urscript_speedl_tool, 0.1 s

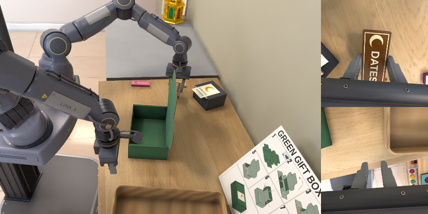R -87 721 532, 9 100 0, 1 0 -100, 24. L 142 783 1051, -1 100 -9, -98 0 19, 46. Base. Camera 842, 6 65 76, 100 -9 0

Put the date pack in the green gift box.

speedl(in_tool([0.000, 0.000, 0.000, 0.00, 0.00, 0.00]), a=5) # right
rq_move(199) # right
speedl(in_tool([0.044, 0.106, -0.188, 0.10, -0.01, -0.52]), a=5) # left
rq_move(161) # left
set_base([0.000, 0.000, 0.00])
